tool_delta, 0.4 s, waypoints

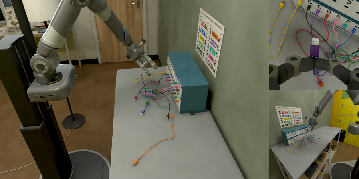R 31 669 1303, 46 86 20, 46 -4 -89, 0, tips 0 -11 159, 30 94 176, 0 9 162, -30 95 176. Base. Camera 893, -3 55 83, 100 5 0

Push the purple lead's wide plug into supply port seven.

R509547497480507528500t500516489i500501499m500474481r500500500 B500500500
